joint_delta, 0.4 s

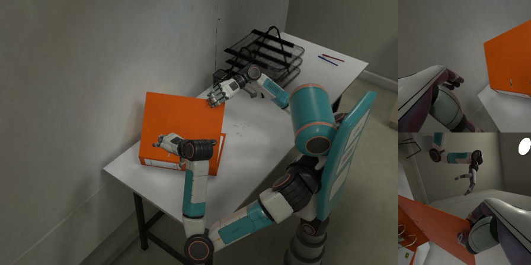R joints 51 35 -19 97 105 -69 -81, 584 -100 282, 53 56 -63, -31 82 48, 0, tips 15 41 122, 21 55 121, 5 54 123, -13 53 119, -28 52 107. L joints 45 46 -1 132 51 -99 26, 503 262 324, 34 -6 -94, -93 15 -34, 93, tips 15 10 122, 21 -103 119, 4 -105 123, -13 -106 120, -28 -102 98. Torso joints 327. Camera -255 1069 1434, 45 -58 -67, -78 -62 1

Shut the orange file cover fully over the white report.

R445479567310602446379500t501514494i500493497m500495498r500500500l500500500 L502499497499499501500500t500500500i500500500m500500500r500500500l500500500
